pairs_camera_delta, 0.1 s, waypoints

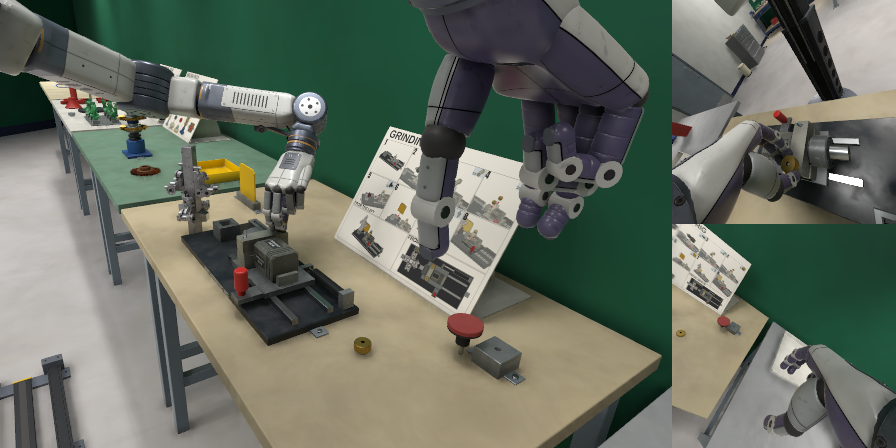R 93 -1 272, -4 92 38, 87 -16 46, 71, tips 15 4 124, 23 90 126, 6 90 125, -10 41 66, -22 39 59. L -107 -4 906, -3 93 38, 33 -35 88, 19, tips 19 -29 124, 24 -65 126, 5 -60 124, -10 -41 57, -22 -41 51. Base. Camera 466, 4 -92 -38

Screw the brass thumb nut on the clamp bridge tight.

R: position x=-1 y=+0 z=-1 rotation rx=+0.1 ry=+0.1 rz=+0.1 grip=+1 thumb thumb_x=+0 thumb_y=+0 thumb_z=+0 index index_x=+0 index_y=+0 index_z=+0 middle middle_x=+0 middle_y=+0 middle_z=+0 ring ring_x=+0 ring_y=+0 ring_z=+0 little little_x=+0 little_y=+0 little_z=+0 | L: position x=-2 y=-1 z=+0 rotation rx=+0.4 ry=+0.0 rz=+0.3 grip=+10 thumb thumb_x=+2 thumb_y=+6 thumb_z=+0 index index_x=+0 index_y=-6 index_z=+0 middle middle_x=+0 middle_y=-7 middle_z=+0 ring ring_x=+0 ring_y=+1 ring_z=+2 little little_x=+0 little_y=+1 little_z=+1 | base forward=+0 left=+0 turn_left=+0.0
